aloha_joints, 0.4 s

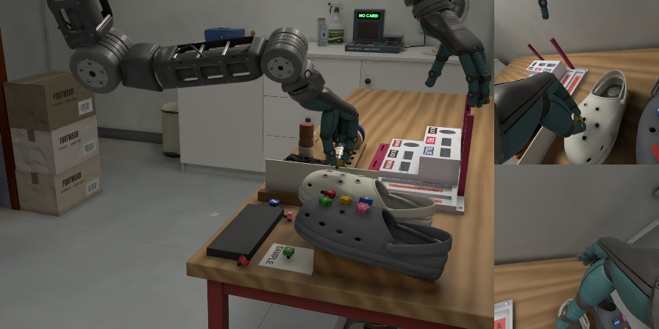R joints -58 145 26 113 -84 73 2, 432 -334 284, 14 3 -99, -49 -87 -10, 96, tips 15 -12 123, 21 106 124, 4 106 125, -13 107 122. L joints 23 8 -78 101 -4 -73 56, 327 -158 159, -2 -6 -100, -88 47 -1, 3, tips 15 -34 125, 16 -61 126, 6 -44 68, -10 -41 61. Torso joints 552. Base. Camera -620 -507 476, 82 47 -32, 50 -87 0
[0.400, 0.131, -1.353, 1.767, -0.070, -1.268, 0.971, 0.04, 0.015, -0.034, 0.125, 0.016, -0.061, 0.126, 0.006, -0.044, 0.068, -0.010, -0.041, 0.061, -1.020, 2.524, 0.456, 1.966, -1.466, 1.271, 0.041, 1.00, 0.015, -0.012, 0.123, 0.021, 0.106, 0.124, 0.004, 0.106, 0.125, -0.013, 0.107, 0.122, 0.552, 0.000, 0.000, 0.000]

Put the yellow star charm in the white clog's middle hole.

[0.403, 0.077, -1.342, 1.683, -0.082, -1.272, 0.988, 0.00, 0.016, -0.039, 0.123, 0.016, -0.056, 0.124, 0.006, -0.044, 0.069, -0.010, -0.041, 0.061, -1.019, 2.524, 0.456, 1.966, -1.466, 1.270, 0.040, 1.00, 0.015, -0.012, 0.123, 0.021, 0.106, 0.124, 0.004, 0.106, 0.125, -0.013, 0.107, 0.122, 0.552, 0.000, 0.000, 0.000]
